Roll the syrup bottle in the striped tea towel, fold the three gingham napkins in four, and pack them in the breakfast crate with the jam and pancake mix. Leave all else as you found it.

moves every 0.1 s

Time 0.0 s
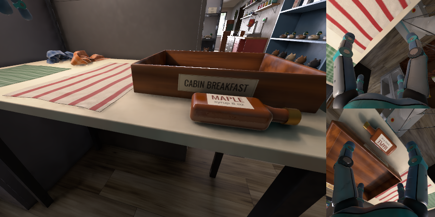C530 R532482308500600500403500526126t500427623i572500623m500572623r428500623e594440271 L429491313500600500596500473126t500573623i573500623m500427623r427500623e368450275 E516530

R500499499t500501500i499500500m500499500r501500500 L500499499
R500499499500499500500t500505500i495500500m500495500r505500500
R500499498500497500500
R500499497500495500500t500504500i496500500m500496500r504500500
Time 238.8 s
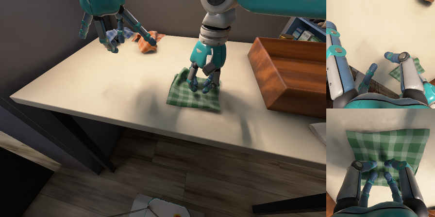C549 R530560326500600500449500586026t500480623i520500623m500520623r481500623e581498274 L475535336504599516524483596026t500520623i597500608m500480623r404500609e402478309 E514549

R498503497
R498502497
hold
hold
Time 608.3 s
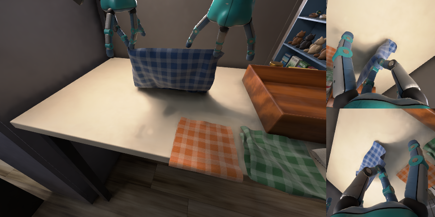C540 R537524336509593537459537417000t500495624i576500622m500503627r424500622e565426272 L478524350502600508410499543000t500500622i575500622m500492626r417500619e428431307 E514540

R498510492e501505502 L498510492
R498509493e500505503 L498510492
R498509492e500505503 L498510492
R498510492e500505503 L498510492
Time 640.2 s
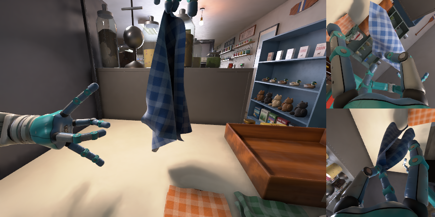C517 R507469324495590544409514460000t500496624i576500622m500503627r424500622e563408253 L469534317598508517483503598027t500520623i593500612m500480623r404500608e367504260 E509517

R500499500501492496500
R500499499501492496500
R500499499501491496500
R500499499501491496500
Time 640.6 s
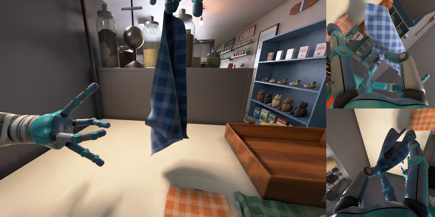C517 R507469324494589545416520449000t500495624i576500622m500503627r424500622e564409254 L469534317598507517483503598027t500520623i593500612m500480623r404500608e367504260 E509517

R500499499501492496500
R500499499501492496500
R500498499501493496500
R500498499500496498500
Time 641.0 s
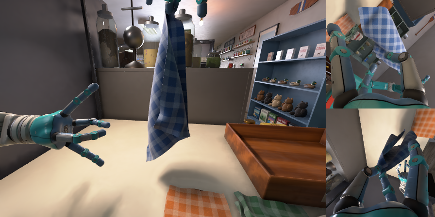C517 R507469324495589545424526440000t500496624i576500622m500503627r424500622e565409254 L469534317598508517483503598027t500520623i593500612m500480623r404500608e367504260 E509517

hold
hold
hold
hold
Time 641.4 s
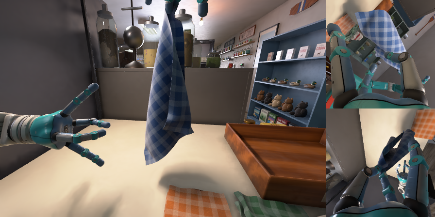C517 R507469324494589545425526439000t500495624i576500622m500503627r424500622e565409254 L469534317598508517483503598027t500520623i593500612m500480623r404500608e367504260 E509517

hold
hold
hold
hold
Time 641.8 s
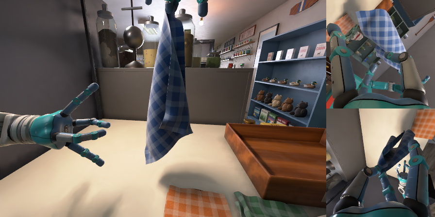C517 R507469324494589545425526440000t500495624i576500622m500503627r424500622e565409254 L469534317598508517483503598027t500520623i593500612m500480623r404500608e367504260 E509517

hold
hold
hold
hold
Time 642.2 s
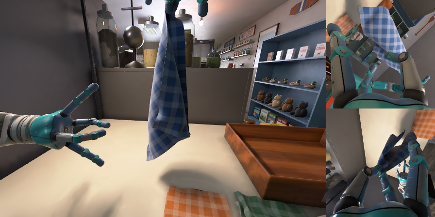C517 R507469324494589545425526440000t500495624i576500622m500503627r424500622e565409254 L469534317598508517483503598027t500520623i593500612m500480623r404500608e367504260 E509517

hold
hold
hold
hold
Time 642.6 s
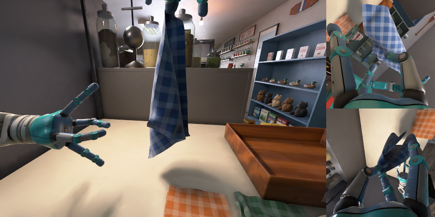C517 R507469324494589545425526440000t500495624i576500622m500503627r424500622e565409254 L469534317598508517483503598027t500520623i593500612m500480623r404500608e367504260 E509517

hold
hold
hold
hold
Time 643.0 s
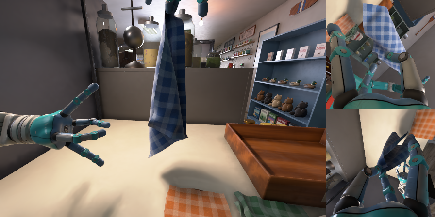C517 R507469324494589545425526440000t500495624i576500622m500503627r424500622e565409254 L469534317598508517483503598027t500520623i593500612m500480623r404500608e367504260 E509517

hold
hold
hold
hold
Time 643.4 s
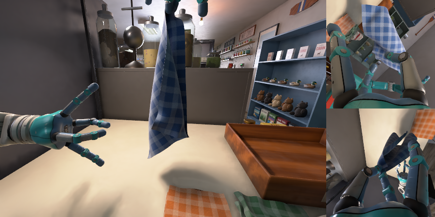C517 R507469324494589545425526440000t500495624i576500622m500503627r424500622e565409254 L469534317598508517483503598027t500520623i593500612m500480623r404500608e367504260 E509517

hold
hold
hold
hold
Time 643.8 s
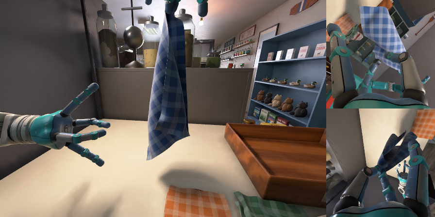C517 R507469324494589545425526440000t500495624i576500622m500503627r424500622e565409254 L469534317598508517483503598027t500520623i593500612m500480623r404500608e367504260 E509517

hold
hold
hold
hold
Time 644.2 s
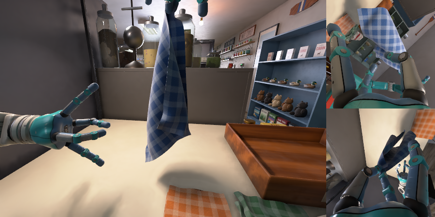C517 R507469324494589545425526440000t500495624i576500622m500503627r424500622e565409254 L469534317598508517483503598027t500520623i593500612m500480623r404500608e367504260 E509517

hold
hold
hold
hold
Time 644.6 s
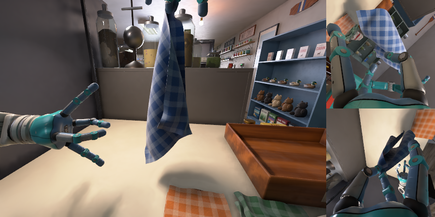C517 R507469324494589545425526440000t500495624i576500622m500503627r424500622e565409254 L469534317598508517483503598027t500520623i593500612m500480623r404500608e367504260 E509517

hold
hold
hold
hold
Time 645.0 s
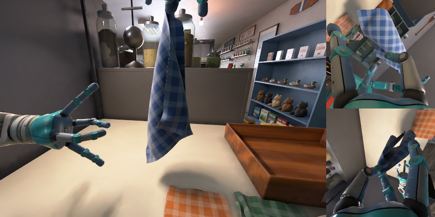C517 R507469324494589545425526440000t500495624i576500622m500503627r424500622e565409254 L469534317598508517483503598027t500520623i593500612m500480623r404500608e367504260 E509517

hold
hold
hold
hold
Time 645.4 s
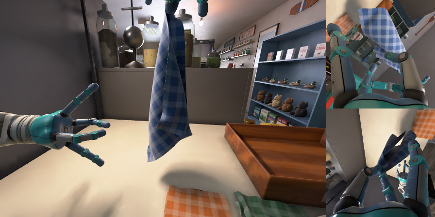C517 R507469324494589545425526440000t500495624i576500622m500503627r424500622e565409254 L469534317598508517483503598027t500520623i593500612m500480623r404500608e367504260 E509517

hold
hold
hold
hold
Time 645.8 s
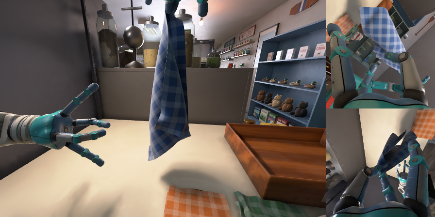C517 R507469324494589545425526440000t500495624i576500622m500503627r424500622e565409254 L469534317598508517483503598027t500520623i593500612m500480623r404500608e367504260 E509517

hold
hold
hold
hold
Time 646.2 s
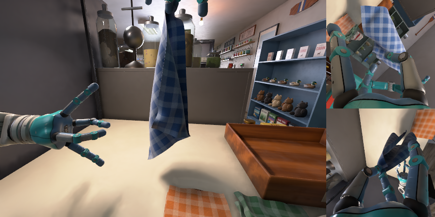C517 R507469324494589545425526440000t500495624i576500622m500503627r424500622e565409254 L469534317598508517483503598027t500520623i593500612m500480623r404500608e367504260 E509517

hold
hold
hold
hold
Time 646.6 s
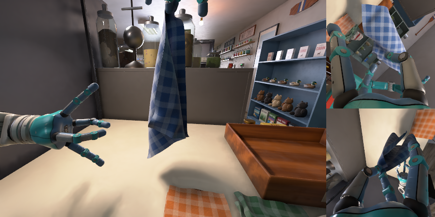C517 R507469324494589545425526440000t500495624i576500622m500503627r424500622e565409254 L469534317598508517483503598027t500520623i593500612m500480623r404500608e367504260 E509517

hold
hold
hold
hold
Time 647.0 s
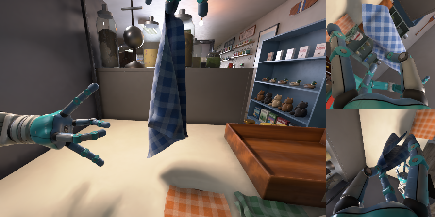C517 R507469324494589545425526440000t500495624i576500622m500503627r424500622e565409254 L469534317598508517483503598027t500520623i593500612m500480623r404500608e367504260 E509517

hold
hold
hold
hold
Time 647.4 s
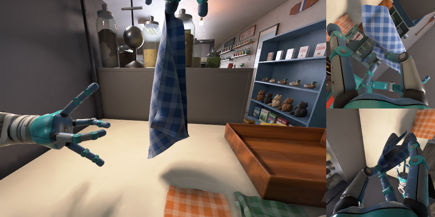C517 R507469324494589545425526440000t500495624i576500622m500503627r424500622e565409254 L469534317598508517483503598027t500520623i593500612m500480623r404500608e367504260 E509517

hold
hold
hold
hold
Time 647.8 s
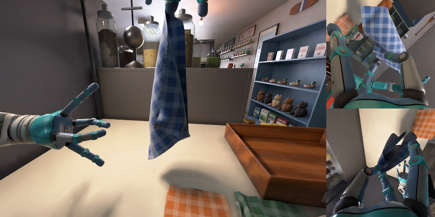C517 R507469324494589545425526440000t500495624i576500622m500503627r424500622e565409254 L469534317598508517483503598027t500520623i593500612m500480623r404500608e367504260 E509517

hold
hold
hold
hold
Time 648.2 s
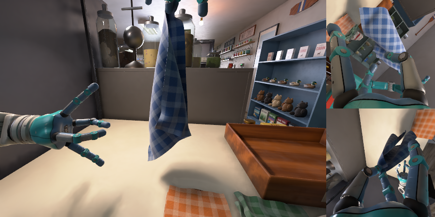C517 R507469324494589545425526440000t500495624i576500622m500503627r424500622e565409254 L469534317598508517483503598027t500520623i593500612m500480623r404500608e367504260 E509517

hold
hold
hold
hold
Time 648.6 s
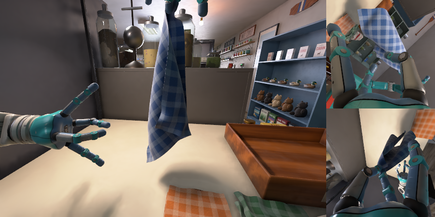C517 R507469324494589545425526440000t500495624i576500622m500503627r424500622e565409254 L469534317598508517483503598027t500520623i593500612m500480623r404500608e367504260 E509517

hold
hold
hold
hold
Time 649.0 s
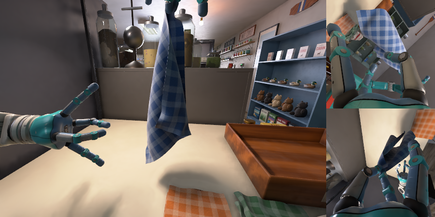C517 R507469324494589545425526440000t500495624i576500622m500503627r424500622e565409254 L469534317598508517483503598027t500520623i593500612m500480623r404500608e367504260 E509517

hold
hold
hold
hold
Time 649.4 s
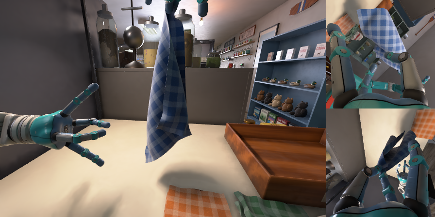C517 R507469324494589545425526440000t500495624i576500622m500503627r424500622e565409254 L469534317598508517483503598027t500520623i593500612m500480623r404500608e367504260 E509517

hold
hold
hold
hold
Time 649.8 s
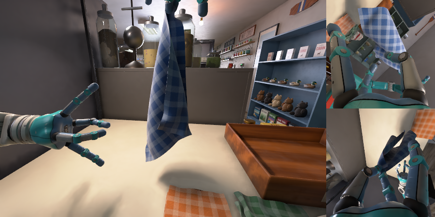C517 R507469324494589545425526440000t500495624i576500622m500503627r424500622e565409254 L469534317598508517483503598027t500520623i593500612m500480623r404500608e367504260 E509517

hold
hold
hold
hold
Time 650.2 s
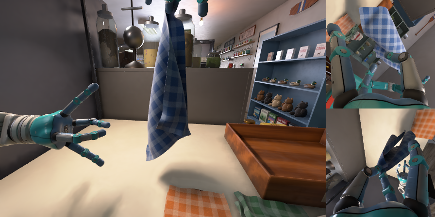C517 R507469324494589545425526440000t500495624i576500622m500503627r424500622e565409254 L469534317598508517483503598027t500520623i593500612m500480623r404500608e367504260 E509517

hold
hold
hold
hold
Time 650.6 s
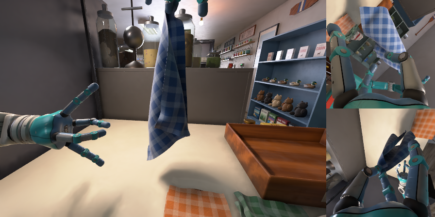C517 R507469324494589545425526440000t500495624i576500622m500503627r424500622e565409254 L469534317598508517483503598027t500520623i593500612m500480623r404500608e367504260 E509517

hold
hold
hold
hold
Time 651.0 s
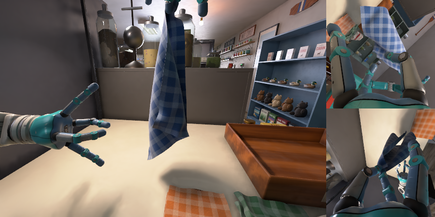C517 R507469324494589545425526440000t500495624i576500622m500503627r424500622e565409254 L469534317598508517483503598027t500520623i593500612m500480623r404500608e367504260 E509517

hold
hold
hold
hold
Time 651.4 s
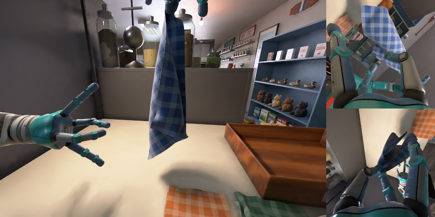C517 R507469324494589545425526440000t500495624i576500622m500503627r424500622e565409254 L469534317598508517483503598027t500520623i593500612m500480623r404500608e367504260 E509517

hold
hold
hold
hold
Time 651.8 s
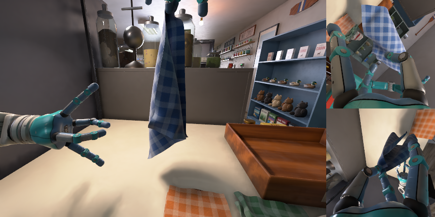C517 R507469324494589545425526440000t500495624i576500622m500503627r424500622e565409254 L469534317598508517483503598027t500520623i593500612m500480623r404500608e367504260 E509517

hold
hold
hold
hold
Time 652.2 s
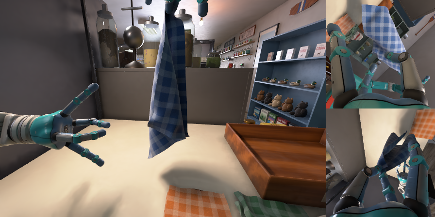C517 R507469324494589545425526440000t500495624i576500622m500503627r424500622e565409254 L469534317598508517483503598027t500520623i593500612m500480623r404500608e367504260 E509517

hold
hold
hold
hold
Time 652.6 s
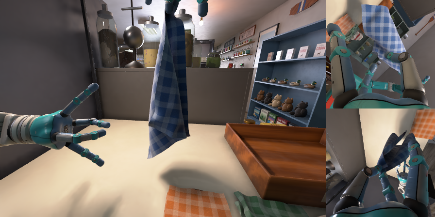C517 R507469324494589545425526440000t500495624i576500622m500503627r424500622e565409254 L469534317598508517483503598027t500520623i593500612m500480623r404500608e367504260 E509517

hold
hold
hold
hold
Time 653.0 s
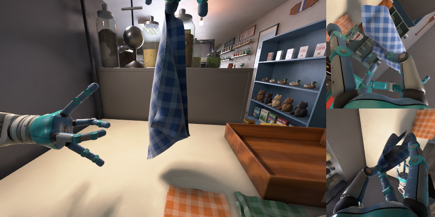C517 R507469324494589545425526440000t500495624i576500622m500503627r424500622e565409254 L469534317598508517483503598027t500520623i593500612m500480623r404500608e367504260 E509517

hold
hold
hold
hold
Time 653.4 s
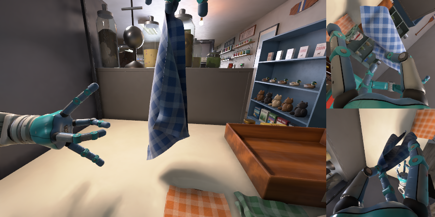C517 R507469324494589545425526440000t500495624i576500622m500503627r424500622e565409254 L469534317598508517483503598027t500520623i593500612m500480623r404500608e367504260 E509517

hold
hold
hold
hold
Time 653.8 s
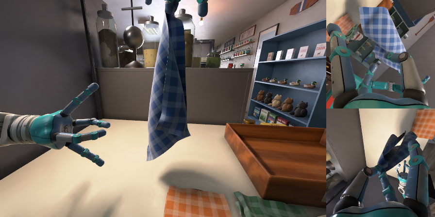C517 R507469324494589545425526440000t500495624i576500622m500503627r424500622e565409254 L469534317598508517483503598027t500520623i593500612m500480623r404500608e367504260 E509517

hold
hold
hold
hold
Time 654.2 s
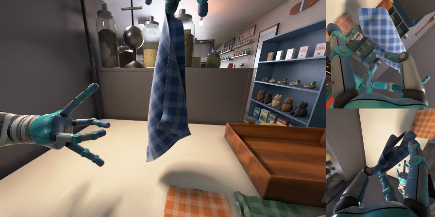C517 R507469324494589545425526440000t500495624i576500622m500503627r424500622e565409254 L469534317598508517483503598027t500520623i593500612m500480623r404500608e367504260 E509517

hold
hold
hold
hold
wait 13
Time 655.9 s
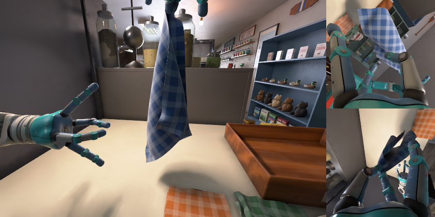C517 R507469324494589545425526440000t500495624i576500622m500503627r424500622e565409254 L469534317598508517483503598027t500520623i593500612m500480623r404500608e367504260 E509517

hold
hold
hold
hold
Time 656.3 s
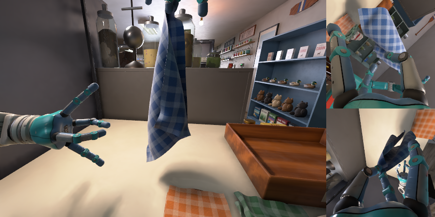C517 R507469324494589545425526440000t500495624i576500622m500503627r424500622e565409254 L469534317598508517483503598027t500520623i593500612m500480623r404500608e367504260 E509517

hold
hold
hold
hold
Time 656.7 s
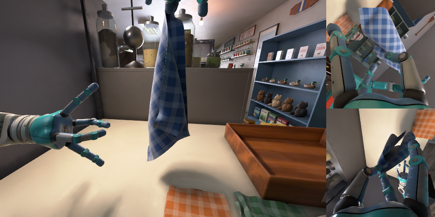C517 R507469324494589545425526440000t500495624i576500622m500503627r424500622e565409254 L469534317598508517483503598027t500520623i593500612m500480623r404500608e367504260 E509517

hold
hold
hold
hold
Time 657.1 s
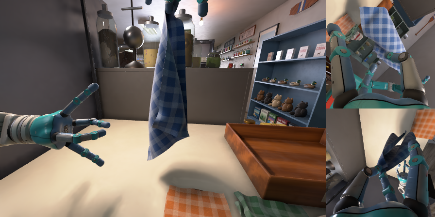C517 R507469324494589545425526440000t500495624i576500622m500503627r424500622e565409254 L469534317598508517483503598027t500520623i593500612m500480623r404500608e367504260 E509517

hold
hold
hold
hold
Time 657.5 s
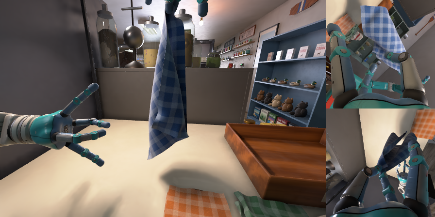C517 R507469324494589545425526440000t500495624i576500622m500503627r424500622e565409254 L469534317598508517483503598027t500520623i593500612m500480623r404500608e367504260 E509517

hold
hold
hold
hold
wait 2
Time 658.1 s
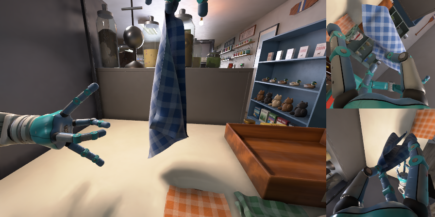C517 R507469324494589545425526440000t500495624i576500622m500503627r424500622e565409254 L469534317598508517483503598027t500520623i593500612m500480623r404500608e367504260 E509517

hold
hold
hold
hold
